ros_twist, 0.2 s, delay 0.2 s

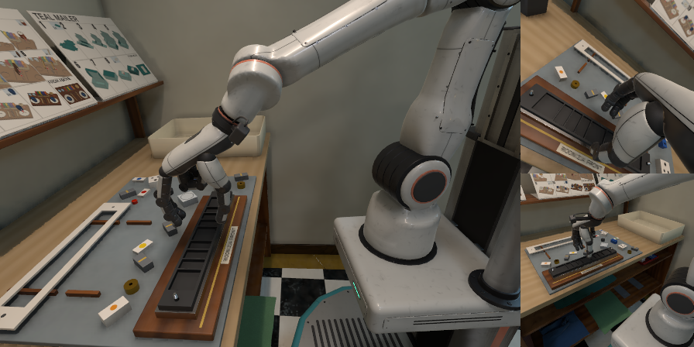R 507 51 109, 0 -1 -100, 99 -11 0, 68, tips 21 22 177, 34 111 178, 9 112 178, -14 57 94, -30 56 84. Base. Camera 371 519 429, 1 -90 -45, -100 2 -6

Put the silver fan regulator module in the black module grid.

twist: {linear: {x: 0.001, y: 0.002, z: -0.002}, angular: {x: 0.00, y: 0.00, z: 0.00}}
gripper: {position: 0.069}
thumb: {thumb_x: 0.000, thumb_y: -0.010, thumb_z: 0.002}
index: {index_x: -0.002, index_y: 0.015, index_z: 0.002}
middle: {middle_x: 0.000, middle_y: -0.020, middle_z: -0.005}
ring: {ring_x: 0.000, ring_y: 0.000, ring_z: 0.000}
little: {little_x: 0.000, little_y: 0.000, little_z: 0.000}
cmd_vel: {linear: {x: 0.000, y: 0.000}, angular: {z: 0.00}}
